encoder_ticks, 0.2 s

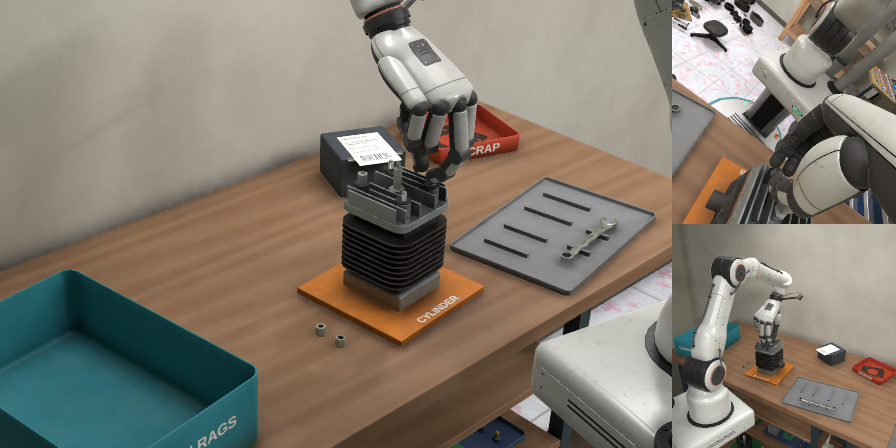R joints -19 25 89 -43 129 137, 484 141 214, 1 2 -100, -96 -26 -1, 10, tips 21 51 176, 33 83 177, 9 82 177, -14 60 80, -31 60 72. Torso joints 508. Base. Camera -661 964 904, 75 -44 -49, -49 -87 2
1828,2328,3055,1558,3516,3607,10,21,51,176,33,83,177,9,82,177,-14,60,80,-31,60,72,508,0,0,2048

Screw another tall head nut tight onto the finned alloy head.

1755,2303,3092,1432,3483,3413,12,21,50,177,34,84,178,9,84,178,-14,60,84,-31,59,74,508,0,0,2048
